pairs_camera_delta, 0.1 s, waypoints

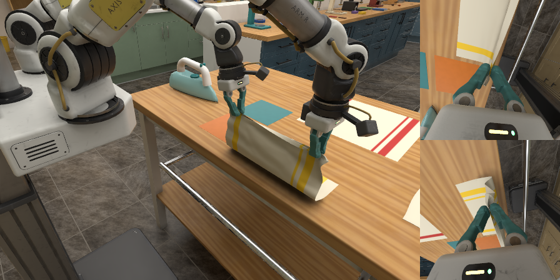R 228 21 549, 2 84 55, -76 37 -54, 2. L 75 -80 701, 18 90 40, -76 39 -53, 1. Camera 1344, 0 -84 -54

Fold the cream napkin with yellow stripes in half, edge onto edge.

R: position x=+50 y=+20 z=+61 rotation rx=-0.1 ry=-0.6 rz=+1.0 grip=-2 | L: position x=+50 y=+20 z=+61 rotation rx=-0.1 ry=+1.8 rz=-2.7 grip=-1
